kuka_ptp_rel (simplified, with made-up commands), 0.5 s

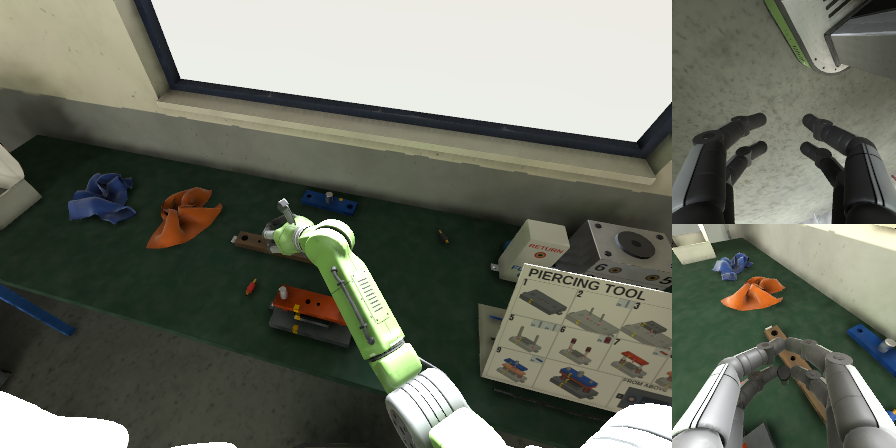R joints -29 -1 39 71 32 -65 91, 604 154 1028, 60 56 -57, 69 -72 0, 0, tips 18 -5 146, 18 8 146, -18 15 146, -18 -15 146. L joints 99 -16 15 45 140 52 138, -23 365 574, -31 -1 -95, -60 -78 20, 39, tips 18 28 147, 18 -28 146, -18 -28 146, -18 28 147. Torso joints 803. Base. Head 0 50. Camera 109 1 1646, 64 0 -77, 0 -100 0

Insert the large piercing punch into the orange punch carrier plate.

R: PTP_REL {A1 0.45, A2 -20.64, A3 2.91, A4 21.17, A5 2.51, A6 -4.54, A7 0.98}
R: SET_thumb({thumb_x 0.0, thumb_y -1.5, thumb_z 0.2})
L: PTP_REL {A1 -0.07, A2 -0.43, A3 1.08, A4 -0.81, A5 -0.05, A6 -0.14, A7 0.22}
L: GRIP(39.9)
